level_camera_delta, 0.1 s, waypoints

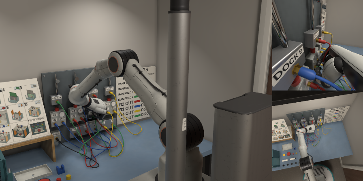R -266 557 1549, -27 84 47, 82 -5 57, 0, tips 22 54 155, 26 80 158, 9 64 90, -15 61 80, -31 59 72. Base. Camera 689, 0 25 97, 100 1 0

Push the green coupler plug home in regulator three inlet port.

R500500500499498499500t502501498i500498494m500498507r501497504l500500504 B500501500
